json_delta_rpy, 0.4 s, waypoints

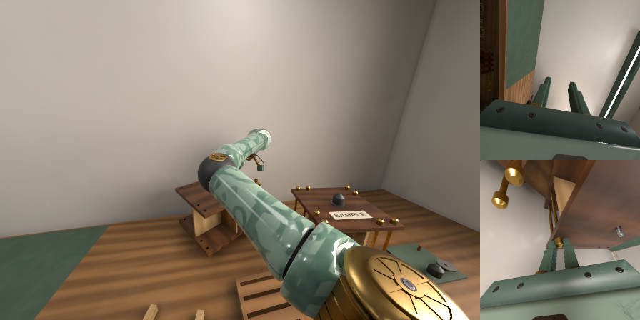R 563 -615 971, 61 13 -78, -22 98 0, 15. L 531 475 1007, 77 -63 0, 0 1 100, 34. Base. Head -60 18. Camera 194 -81 1244, 48 -83 -30, -87 -50 0

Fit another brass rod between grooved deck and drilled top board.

{"right": {"position": {"x": 0.4, "y": 0.3, "z": 0.1}, "grip": 0.27}, "left": {"position": {"x": 0.0, "y": 0.2, "z": -0.1}}, "base": {"forward": 0.0, "left": 0.1, "turn_left": 0.0}, "head": {"pan": 0.2, "tilt": 0.0}}
